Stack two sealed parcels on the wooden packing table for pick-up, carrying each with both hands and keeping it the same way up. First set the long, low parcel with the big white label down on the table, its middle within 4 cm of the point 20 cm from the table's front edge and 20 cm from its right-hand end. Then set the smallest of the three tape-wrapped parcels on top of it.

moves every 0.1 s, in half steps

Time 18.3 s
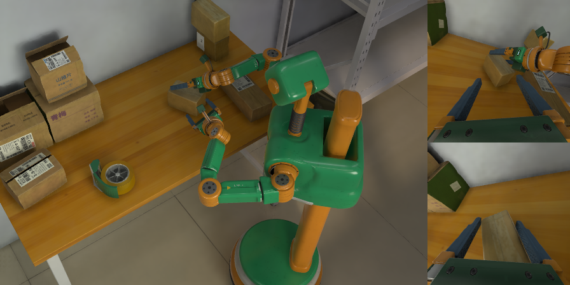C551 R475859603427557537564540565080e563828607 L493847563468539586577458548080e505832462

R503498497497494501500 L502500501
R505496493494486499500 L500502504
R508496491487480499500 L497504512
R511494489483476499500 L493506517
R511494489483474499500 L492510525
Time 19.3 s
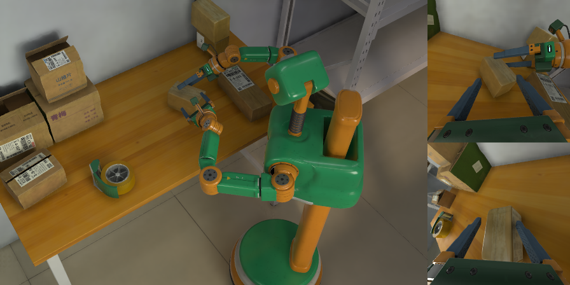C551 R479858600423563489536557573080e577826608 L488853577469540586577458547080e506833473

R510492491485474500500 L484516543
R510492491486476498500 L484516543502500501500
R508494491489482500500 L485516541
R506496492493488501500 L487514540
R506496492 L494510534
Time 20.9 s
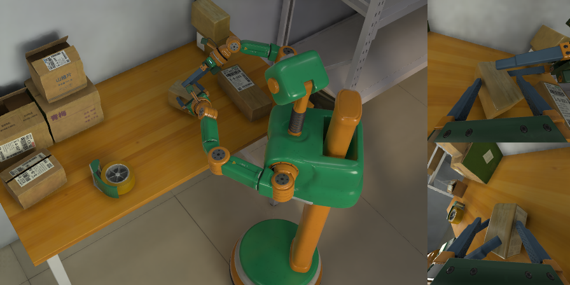C551 R482854599427563472526563573080e577826608 L483856594467541585577459549080e513832492

R497460486 L514458504
R497452486 L514450504
R497444486495496502500e490498498 L515442506e504464506
R499442487e477490497 L515442506
R501446487e481488498 L517444505504506500500
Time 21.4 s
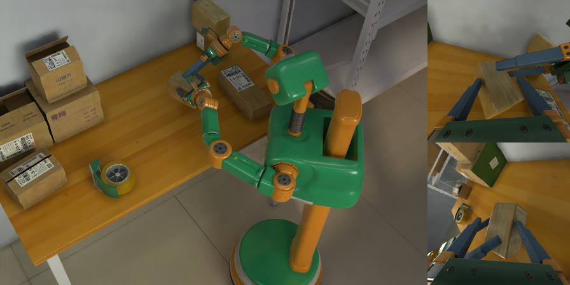C551 R483841599428563472526563573080e573824608 L484843594467541585577459549080e513823492

R504452486 L522450505
R505460487 L524458506
R507468488 L525468507
R503482488 L521480507
R498492488
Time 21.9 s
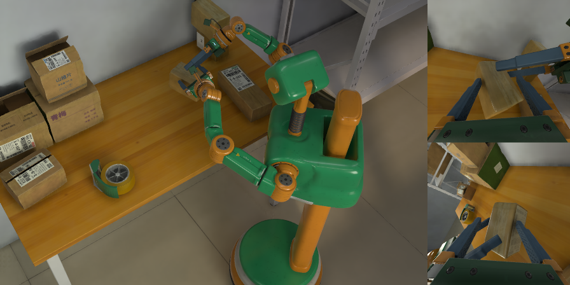C551 R485833599428563472527563573080e572822608 L486834594467541585577459549080e514818492

hold
hold
R509498489497500503500 L526498505505508498500
R524498489497502503500 L543498507505510498500
R543498492497506503500 L559498510503514497500
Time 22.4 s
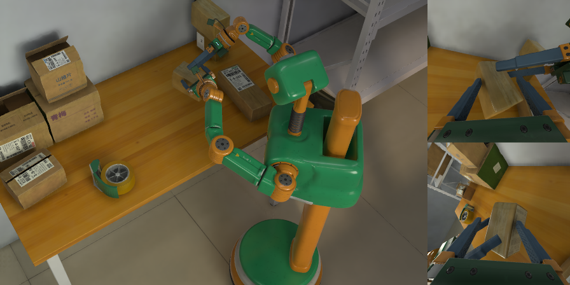C551 R489832599427563474528563573080e575823608 L489834594469540586578459547080e514818492

R555498493495510502500 L572498509503518499500
R570498495495514502500 L587498511503524499500
R582498496495518502500 L597498511503528497500
R588500496497520503500e576530480 L604498512503530497500e502510505
R590500497496522500500 L608498511503530497500e506504511
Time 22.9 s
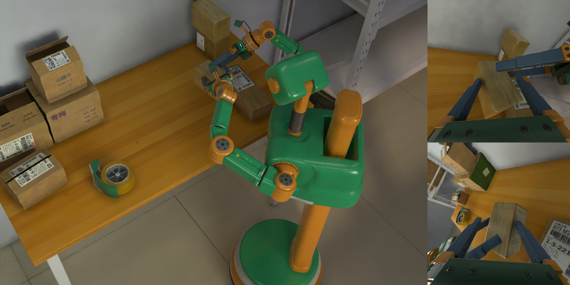C551 R511832602422562488540563566080e594828605 L510833596485541590585460533080e514818492

R590502499496522500500 L606498511504530495500e507502509
R590502499496520500500 L608498511504532495500
R585500499496518500500 L605498510503530497500
R581500500496518500500 L600498510503528497500
R570506499497514503500 L592504509503524497500
